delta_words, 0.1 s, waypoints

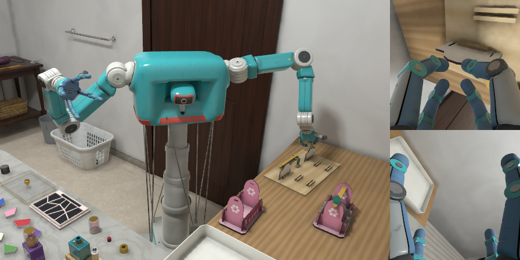R -364 371 1037, 75 7 -65, -60 -35 -72, 126, tips 0 -73 123, 72 0 123, 0 72 123, -72 0 123. L 636 749 1506, 40 82 41, 11 40 -91, 26, tips 0 20 123, 19 0 124, 0 -20 123, -20 0 123. Base. Camera 853, 2 42 91, 100 -4 0

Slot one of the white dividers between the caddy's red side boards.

R right 0 L right 8 down 18 away 6 close 1t500500500i500500500m500500500r500500500 B501500500
